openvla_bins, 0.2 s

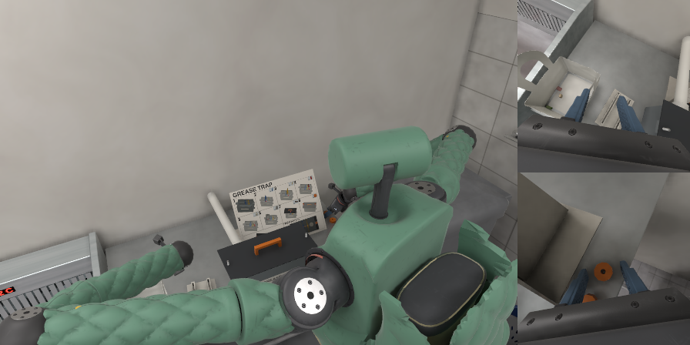R 345 200 1950, -44 54 72, 51 -51 69, 58. L -313 326 1361, -34 36 87, 80 -38 47, 50. Base. Camera 1304, -6 -82 -56

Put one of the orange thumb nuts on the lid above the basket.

129 128 129 128 128 128 41 128 128 128 128 128 128 115 128 128 128
